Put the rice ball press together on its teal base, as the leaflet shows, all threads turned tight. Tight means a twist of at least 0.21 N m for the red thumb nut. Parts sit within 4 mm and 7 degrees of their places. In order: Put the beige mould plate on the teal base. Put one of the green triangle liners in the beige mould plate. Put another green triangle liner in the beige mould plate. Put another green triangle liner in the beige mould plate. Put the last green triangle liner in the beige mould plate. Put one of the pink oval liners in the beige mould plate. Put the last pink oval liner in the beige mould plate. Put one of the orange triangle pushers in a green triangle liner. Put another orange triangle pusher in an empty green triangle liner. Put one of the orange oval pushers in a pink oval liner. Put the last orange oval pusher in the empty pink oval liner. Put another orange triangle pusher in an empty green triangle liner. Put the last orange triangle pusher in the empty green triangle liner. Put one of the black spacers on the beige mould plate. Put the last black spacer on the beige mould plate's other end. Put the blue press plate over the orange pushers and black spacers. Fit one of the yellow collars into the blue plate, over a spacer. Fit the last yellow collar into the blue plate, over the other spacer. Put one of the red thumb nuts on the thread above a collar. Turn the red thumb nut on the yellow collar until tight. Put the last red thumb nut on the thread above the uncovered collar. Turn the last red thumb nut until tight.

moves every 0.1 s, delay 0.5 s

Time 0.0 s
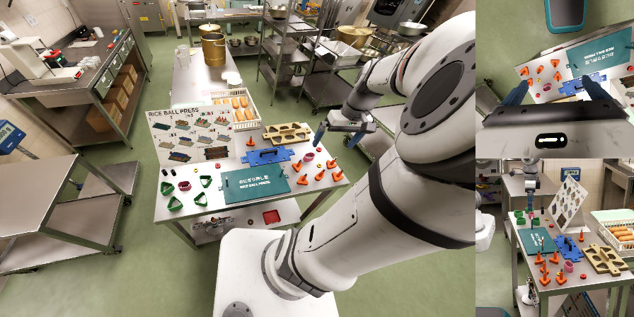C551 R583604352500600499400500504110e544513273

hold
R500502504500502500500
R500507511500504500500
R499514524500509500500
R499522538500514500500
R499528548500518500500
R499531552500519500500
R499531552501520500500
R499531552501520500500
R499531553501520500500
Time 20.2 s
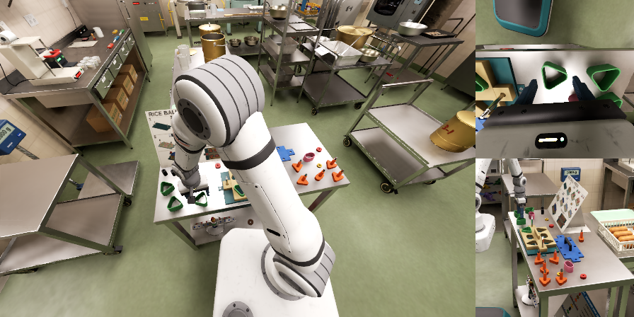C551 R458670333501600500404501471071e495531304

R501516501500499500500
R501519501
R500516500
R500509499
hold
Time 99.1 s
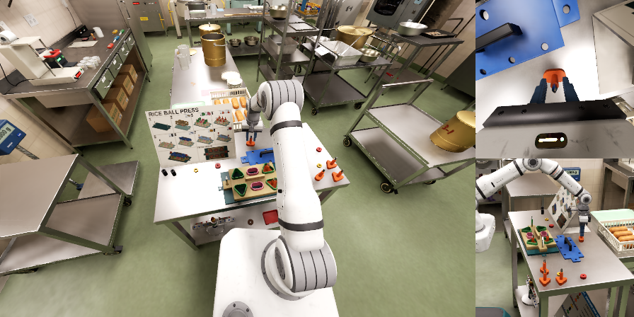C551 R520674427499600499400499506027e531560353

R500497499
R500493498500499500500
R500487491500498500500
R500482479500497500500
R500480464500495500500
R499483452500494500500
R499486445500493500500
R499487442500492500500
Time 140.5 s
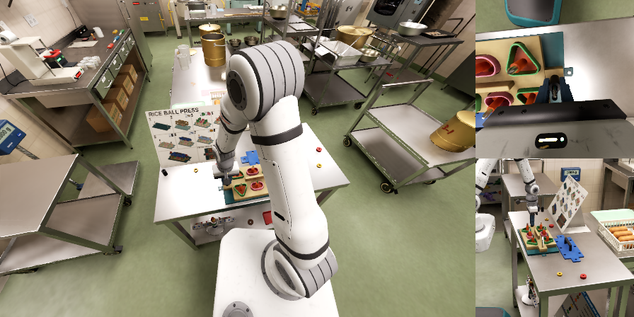C551 R488672353500600499402500479022e511530317

hold
R500496500
R500492500
R500481500
R499468500
R493461501
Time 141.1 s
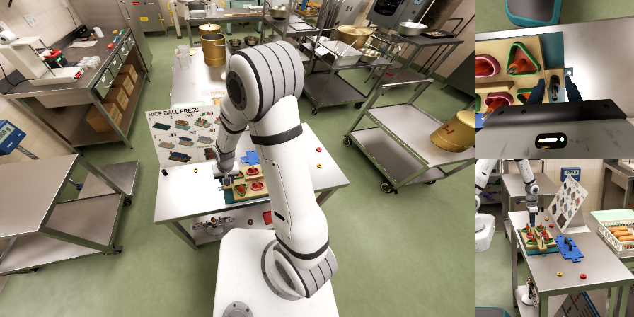C551 R488672353500600499402500479040e511530317

R483461503
R470472507
R458487510
R450501512
R446509513
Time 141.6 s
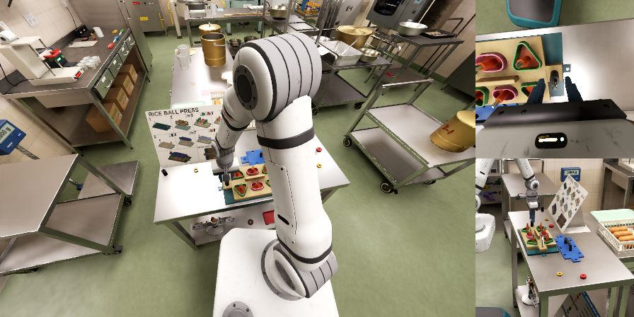C551 R487661353500600500402500479040e516525309

R446512513
R446513512
R446513512
R445513513
R445512513
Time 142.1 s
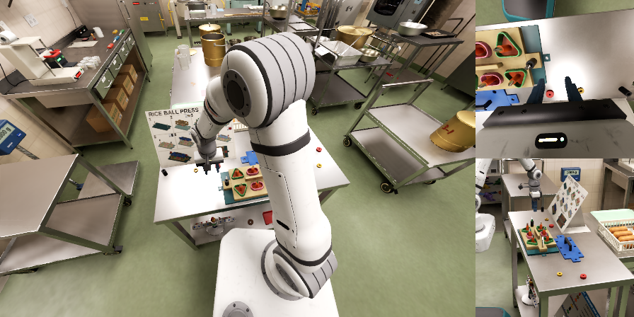C551 R467655358500600499402500479040e508528309

R446512513
R446512512
R446513513
R447513513
R449513512
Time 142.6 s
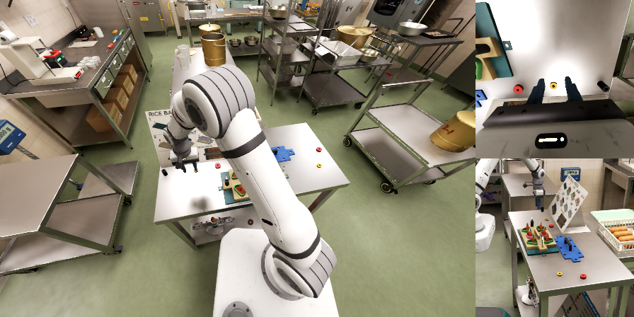C551 R440661364501600499402501479040e491541316

R458510510
R470508507
R483504504
hold
hold
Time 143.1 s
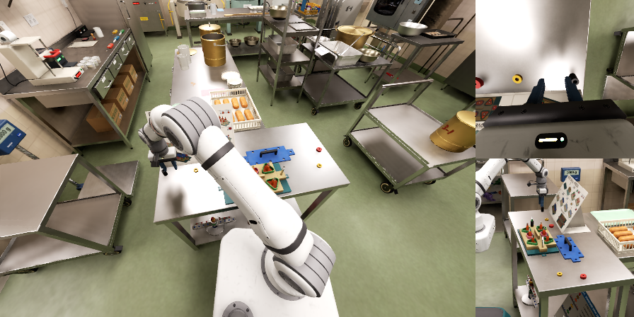C551 R413668370501600499402501479040e475559321

hold
R500500500
hold
R500503500
R500507500
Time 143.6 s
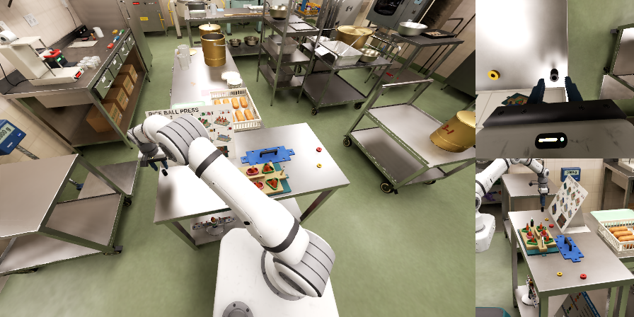C551 R405670372500600499402500479040e470567323

R501515500
R500522500
R501523500
R500516500
R500508500
R500503500
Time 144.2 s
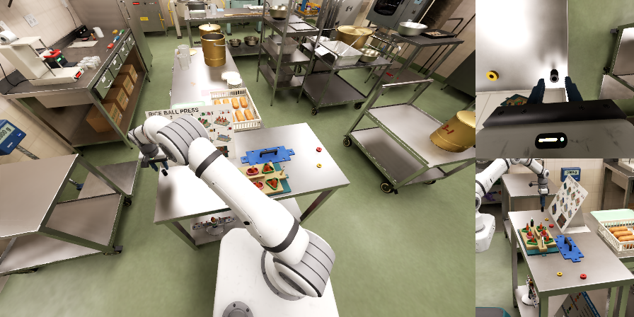C551 R404672372500600499402500479040e470568323

hold
hold
hold
R500499500500500500476
hold
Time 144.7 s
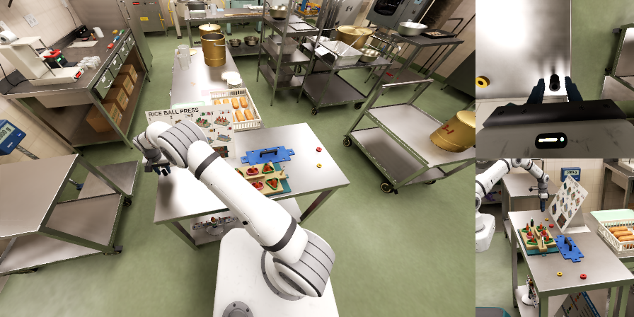C551 R405680372500600499402500479040e468573324

hold
R500500500
hold
hold
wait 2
R501498500
